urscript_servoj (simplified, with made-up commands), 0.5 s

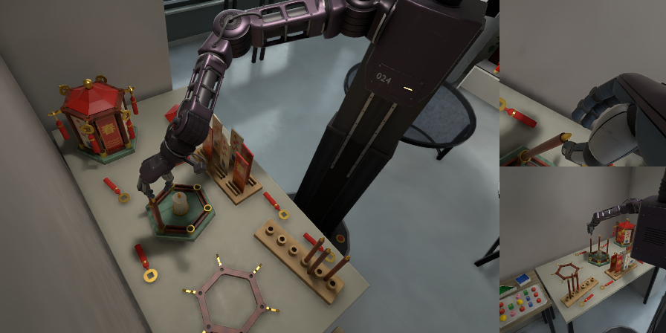R joints 71 52 -95 72 46 -50 74, 594 -369 262, 1 1 -100, 85 -53 0, 24, tips 13 21 104, 20 57 106, 5 58 105, -8 34 55, -18 33 50. Torso joints 884. Base. Camera 853 -21 910, -57 -25 -78, -54 83 12
servoj([1.2358, 0.9143, -1.6524, 1.2604, 0.7966, -0.8698, 1.2989])
rq_move(178)
set_thumb([0.013, 0.021, 0.104])
set_index([0.020, 0.057, 0.106])
set_middle([0.005, 0.058, 0.105])
set_ring([-0.008, 0.034, 0.055])
set_little([-0.018, 0.033, 0.050])
set_torso([0.884])
set_base([0.000, 0.000, 0.0000])

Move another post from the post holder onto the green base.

servoj([1.2471, 0.9409, -1.6647, 1.7131, 0.6397, -1.0939, 1.5573])
rq_move(179)
set_thumb([0.013, 0.020, 0.104])
set_middle([0.005, 0.057, 0.105])
set_little([-0.017, 0.033, 0.049])
set_base([0.000, 0.000, -0.0003])
